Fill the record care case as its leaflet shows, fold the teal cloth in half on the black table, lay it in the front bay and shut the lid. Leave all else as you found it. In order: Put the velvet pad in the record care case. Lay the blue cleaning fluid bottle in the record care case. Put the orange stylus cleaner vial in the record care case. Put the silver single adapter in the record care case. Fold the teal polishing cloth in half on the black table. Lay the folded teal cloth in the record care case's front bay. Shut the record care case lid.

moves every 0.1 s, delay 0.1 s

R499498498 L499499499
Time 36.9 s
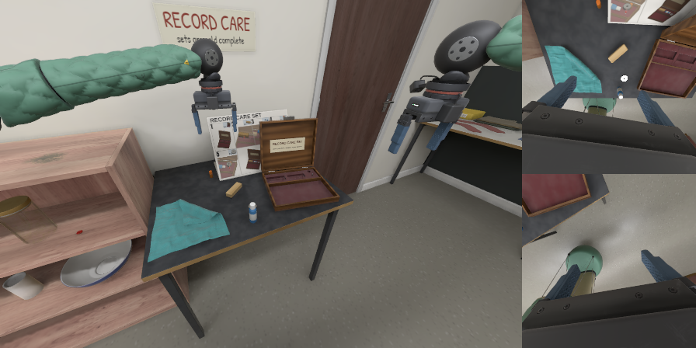C534 R601553355500600500598500518110e675491252 L461557398500600500598500518110e361521323

B500497501
B501491504
R501499499 B502482507
B502473510
B503465513
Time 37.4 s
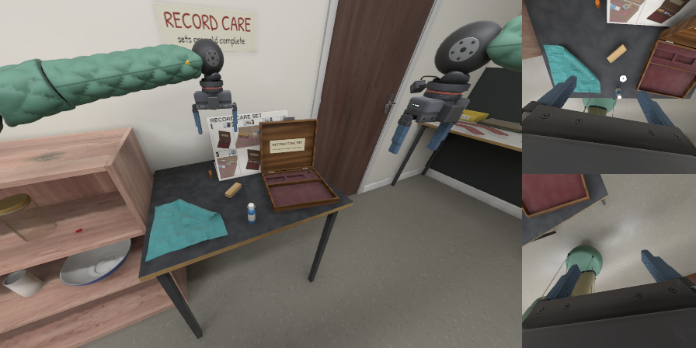C534 R601553355500600500598500518110e675491251 L462557398500600500598500518110e361521324

L501498498 B504458516
B505454517
B505451518
B505450519
B505451519
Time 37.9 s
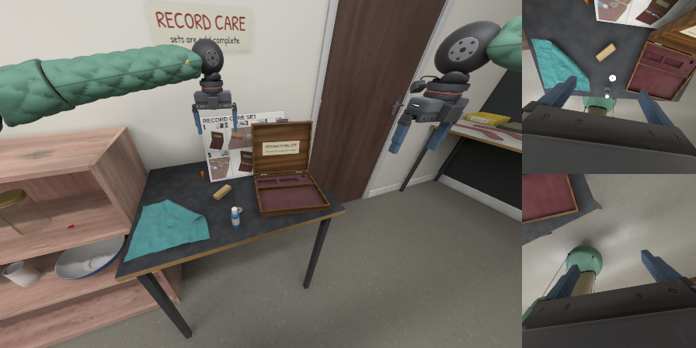C534 R601554355500600500598500518110e675491252 L462557398500600500598500518110e361521324

B505453518
B504457516
B504462514
B503470511
B502477509
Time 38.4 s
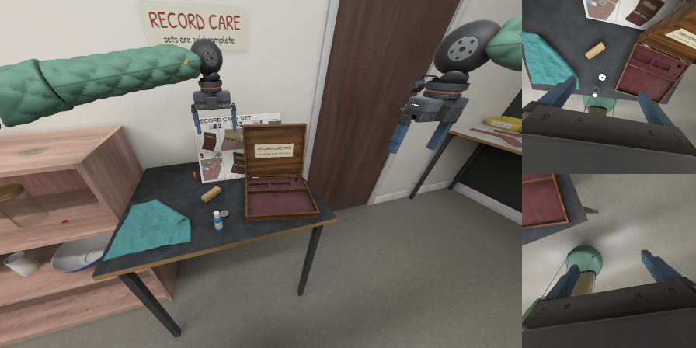C534 R600554355500600500598500518110e672490251 L461557398500600500598500518110e358521323

B501486506
hold
hold
hold
hold
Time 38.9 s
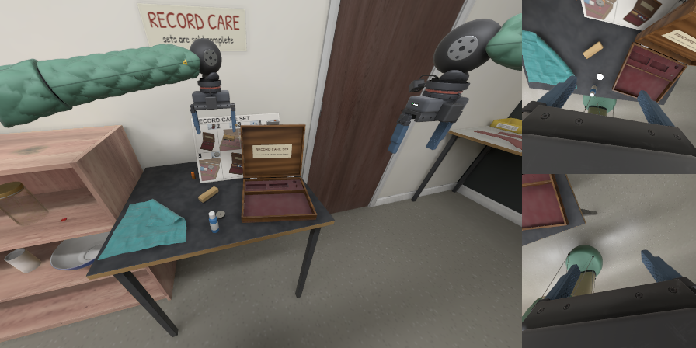C534 R600553354500600500598500518110e675490252 L461557398500600500598500518110e361521323

hold
L499503499501502500460
L495510498501504500460
L489520498502508500460
L486529498503512500500
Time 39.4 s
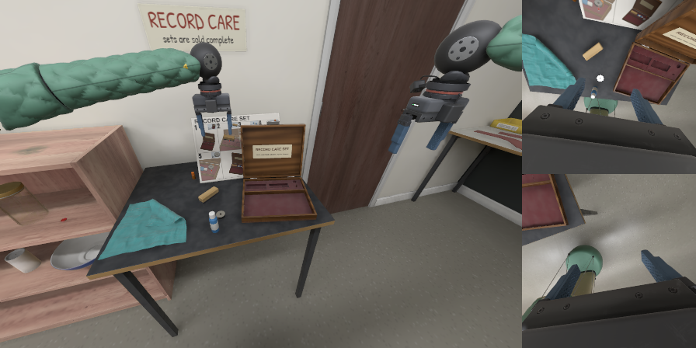C534 R601553355500600500598500518110e675491252 L459562398500600502599500511070e358524322

L484537498504514500500
L484542498504516500500e484526494
L484544498504517500500e484526493
L483544497504518499500e484528492
L483543497504517499500e484529491
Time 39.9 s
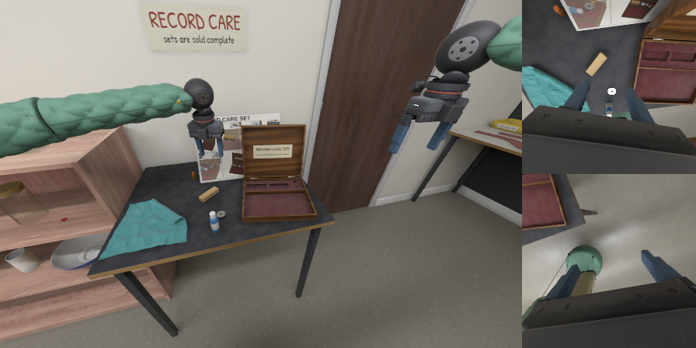C534 R601553355500600500598500518110e675491252 L452582397501600508599500484064e350535319

L482544498505517499500e483529489
L484543498505517498500e486528490
L484542497504517498500
L485539497503515498500
L487533498503513498500
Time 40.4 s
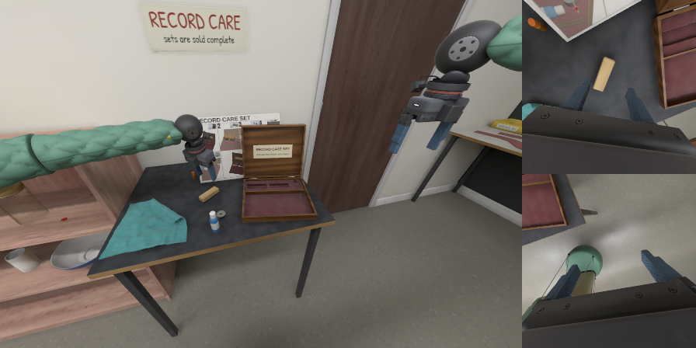C534 R601553355500600500598500518110e675491252 L443607397508599515588500453064e340549311

L491523498502509499500
L495514498502506499500
L498504499
hold
R499498498
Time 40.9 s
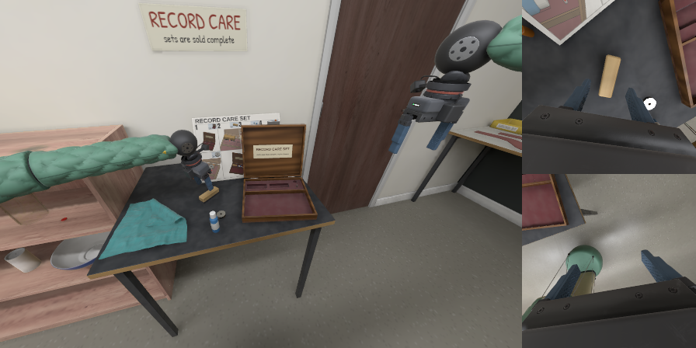C534 R601553355500600500598500518110e675491252 L440616396512598516582500442064e336556307

hold
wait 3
L499498498
L499497498
hold
hold
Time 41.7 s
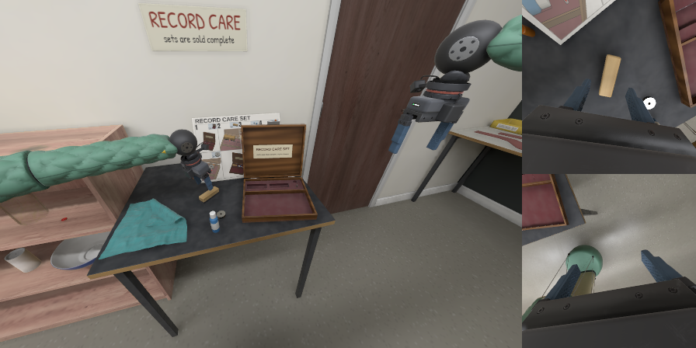C534 R601553355500600500598500518110e675491252 L440616396512598516582500443064e336556307

hold
L500503500500500500488
L501508501
L502516502
L503521503
L502521503e506508507
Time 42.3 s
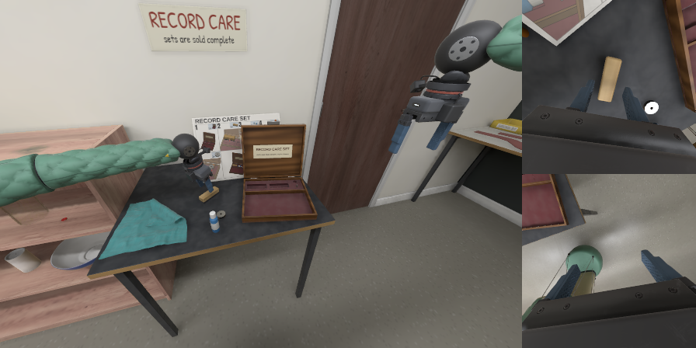C534 R601553355500600500598500518110e675491252 L441621397511598516582500443052e337558308

L501517502500500501500e507506507
L501512501
L501508501
L500507499
hold
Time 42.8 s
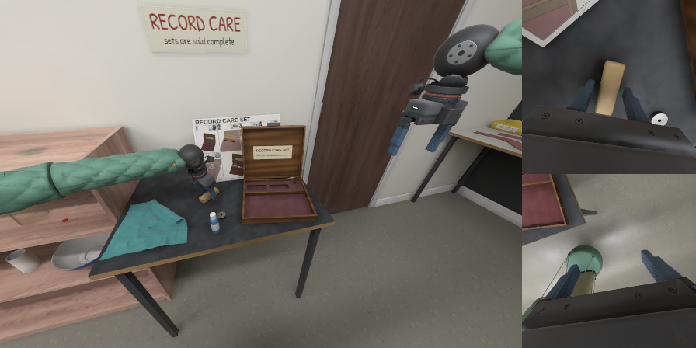C534 R601555355500600500598500518110e676491252 L442631399511598516582500443052e339563310

L499498499500500500476
hold
hold
L500498499
hold
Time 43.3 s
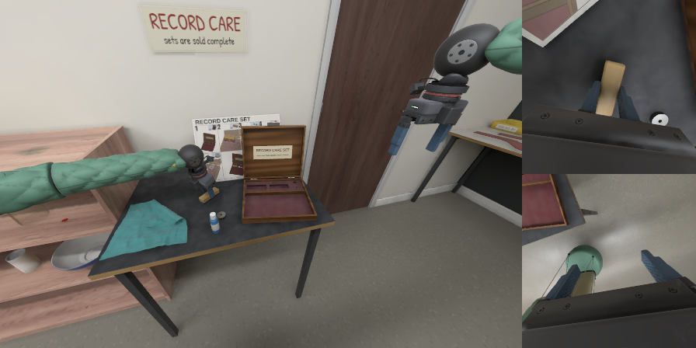C534 R601554355500600500598500518110e676491252 L442631399511598516582500443031e339563310

hold
L499498499500500499496
hold
hold
R504500495500499500500 L500493499
R510502490500497500500e504506495 L500486499
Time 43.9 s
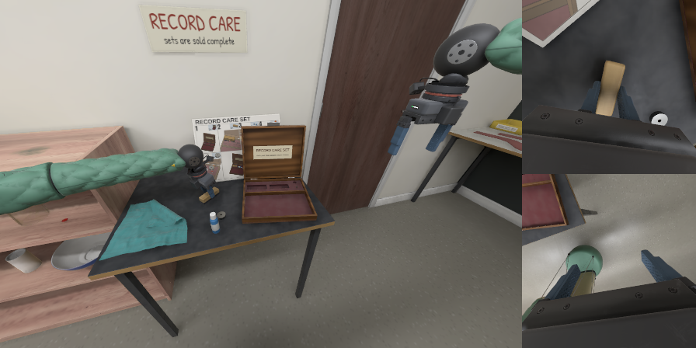C534 R601554355500600500598500518110e676491252 L442631399511598516582500443031e339563310

R519504483500494500500e504505483 L501478499500498500500
R527507476500492500500e505506471 L503474499500496500500
R533509470500491500500e498495460 L506479500500493500500
R536510468500490499500e495493456 L508487502500489501500
R538510467500489499500e498503456 L510492504500486500500
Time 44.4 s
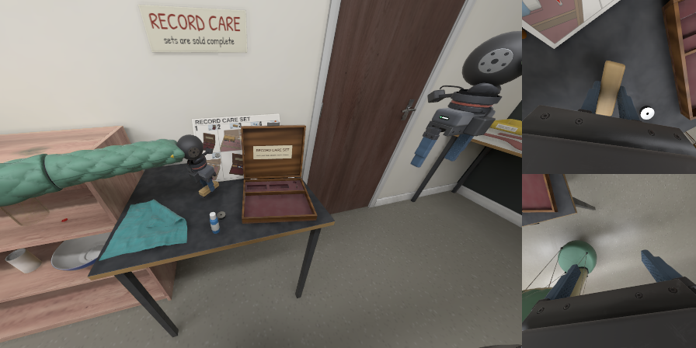C534 R615559343499600500595501531110e676493230 L444620399510598517586500449031e340558312

R539512467500489499500e499509456 L512496504500483500500
R540512467500489499500e497509457 L514496503500482500500
R540511466500489499500e495508459 L514496503501482500500
R538510467500489500500e494508462 L513495503501482500500
R536511470500488499500 L513496503500482500500
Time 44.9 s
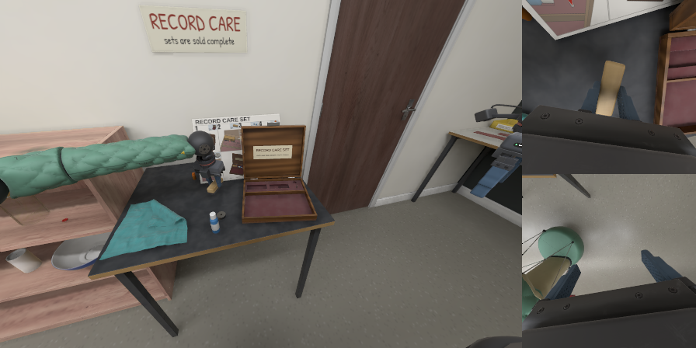C534 R634566328500600500588500548110e674497208 L450618402504598519597500476031e345557317

R527511479500489499500 L514496503500482500500
R516508490499491499500 L514496504500482500500
R503505502499493499500 L513496504500482500500
R491503513500495500500e506495524 L513496503501482500500
R479501523500496500500e509493538 L514495503501482500500
